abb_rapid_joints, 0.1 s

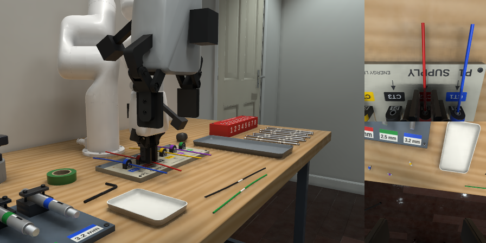R joints 27 13 8 107 -2 59 -145, 500 -38 987, 0 0 -100, 0 100 0, 89. L joints 55 -30 -45 173 -38 35 39, 281 243 847, 0 0 -100, -14 -99 0, 14. Camera 686 -372 1033, -45 88 -15, 89 45 0
T_ROB_R: MoveAbsJ [26.6,13.3,7.7,107.4,-2.1,59.5,-145.0], vmax, fine, tool0;
T_ROB_R: g_MoveTo 89.0;
T_ROB_L: MoveAbsJ [55.2,-29.5,-45.3,173.3,-38.4,34.5,39.0], vmax, fine, tool0;
T_ROB_L: g_MoveTo 14.4;

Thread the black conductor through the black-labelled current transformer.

T_ROB_L: MoveAbsJ [55.2,-29.5,-45.3,173.3,-38.3,34.5,39.0], vmax, fine, tool0;
